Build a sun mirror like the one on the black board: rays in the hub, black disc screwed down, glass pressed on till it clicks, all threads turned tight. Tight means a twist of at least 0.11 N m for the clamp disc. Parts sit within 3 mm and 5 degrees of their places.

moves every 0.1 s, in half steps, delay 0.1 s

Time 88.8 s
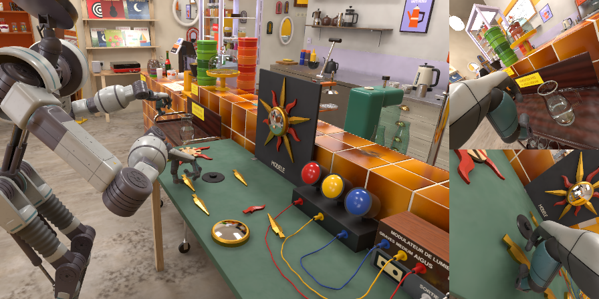C522 R464676578524590464589494545021t524529633i525587635m509554593e430626469 L415642747520593531458537417018t524469633i525415635m509446593e280629693

R498514500
R500508498
R500508498
hold
Rt502499502
Rt502500502i500498500
Rt501504501i500495500
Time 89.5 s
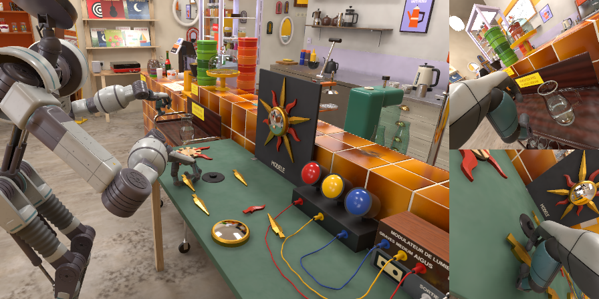C522 R463678579524590465589494545020t523530632i525587635m509554593e429627470 L414641746520593531458537417018t524469633i525415635m509446593e280629693

R502506498
Ri500495500
Ri501495500
R502506498500500500500t501502501
Rt501502501i500495500
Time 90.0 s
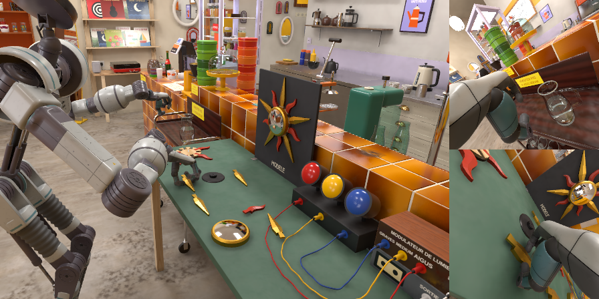C522 R463678579524590465589494545014t523533633i526581635m509554593e429627470 L414641746520593531458537417018t524469633i525415635m509446593e280629693

R500506498t501500500i500499499
Rt502502499i501496498m500500497
Rt502505498i501495497m500499496
R500504498
R500490500t502505499i501493498m500500496
